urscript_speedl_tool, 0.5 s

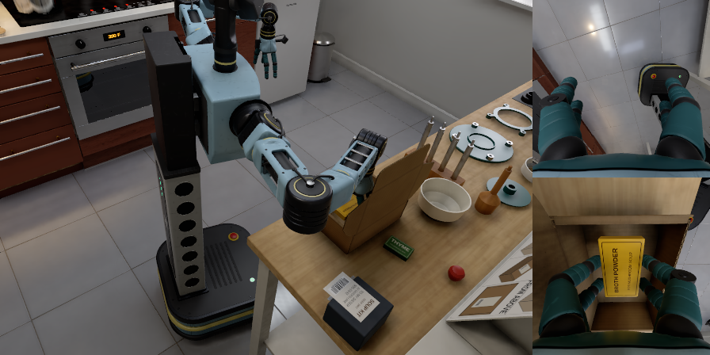R 306 809 787, -1 100 0, -62 0 79, 46, tips 19 -31 131, 19 32 131, -19 32 131, -19 -31 131. L 54 774 1520, 0 100 0, 38 0 -93, 112, tips 19 66 131, 19 -66 131, -19 -66 131, -19 66 131. Base. Camera 906, 5 67 74, 100 -8 0

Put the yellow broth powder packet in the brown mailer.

speedl(in_tool([0.002, -0.002, 0.111, 0.01, 0.00, 0.00]), a=5) # right
rq_move(183) # right
set_thumb([0.000, 0.000, 0.000]) # right
set_index([0.000, 0.000, 0.000]) # right
set_middle([0.000, 0.000, 0.000]) # right
set_ring([0.000, 0.000, 0.000]) # right
speedl(in_tool([0.000, 0.000, 0.000, 0.00, 0.00, 0.00]), a=5) # left
rq_move(0) # left
set_thumb([0.000, 0.000, 0.000]) # left
set_index([0.000, 0.000, 0.000]) # left
set_middle([0.000, 0.000, 0.000]) # left
set_ring([0.000, 0.000, 0.000]) # left
set_base([0.000, 0.000, 0.000])
